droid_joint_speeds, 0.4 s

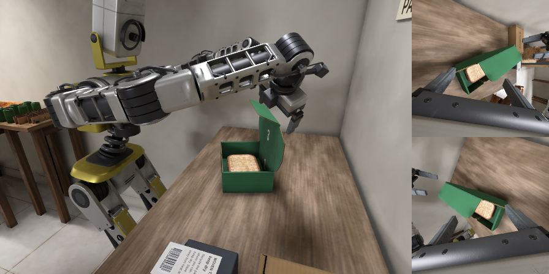R joints 100 16 -83 48 128 -87 -10, 556 -16 276, -13 63 -76, 69 -49 -53, 107. L joints 117 71 -100 99 125 -71 17, 464 260 277, 28 -59 -76, -26 -81 53, 107. Torso joints 359. Base. Camera 595 -645 465, -34 86 -38, 94 35 -3

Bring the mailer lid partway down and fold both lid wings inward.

[-0.20, -0.15, -0.02, 0.02, -0.10, 0.30, 0.13, 0.05, -0.24, -0.16, -0.08, 0.05, -0.17, 0.43, 0.21, 0.03, 0.000, 0.000, 0.000, 0.000]
